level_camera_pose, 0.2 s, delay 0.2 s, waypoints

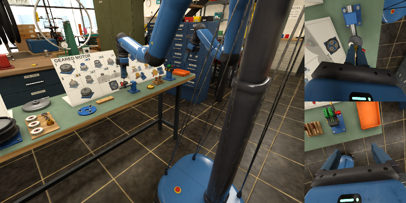R 290 247 1199, -14 93 34, 75 -13 65, 94. L -193 305 951, -6 100 -3, 41 0 -91, 10. Base. Camera 439, -1 46 89, 100 1 0
R572562550486593534575487565094 L452576488494600497541500409010 B500500500

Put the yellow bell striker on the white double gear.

L451577488494600498542500409000 B500500499
